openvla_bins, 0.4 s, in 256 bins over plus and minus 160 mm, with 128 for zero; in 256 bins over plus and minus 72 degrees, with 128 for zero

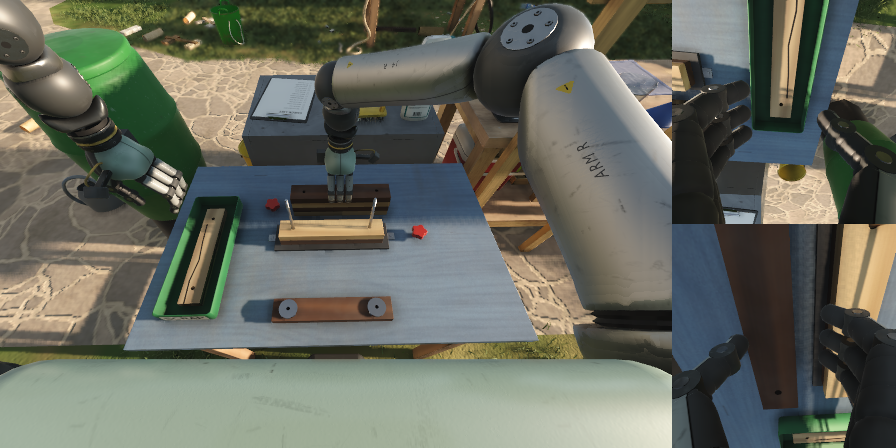R 10 -104 713, 0 56 83, 2 83 -56, 64, tips 0 -42 144, 23 40 147, 0 40 147, -23 40 146. L -375 -52 520, 0 55 83, -100 3 -2, 60, tips 0 40 145, 23 -38 147, 0 -38 147, -23 -37 147. Base. Head 0 56. Camera 656, 0 -56 -83

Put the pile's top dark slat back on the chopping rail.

131 122 139 128 128 128 130 128 128 128 128 128 128 128 128 128 128 128 128 128 128 128 128 128 128 122 128 128 128 128 128 128 128 128 128 128 128 128 128 128 128 128 128
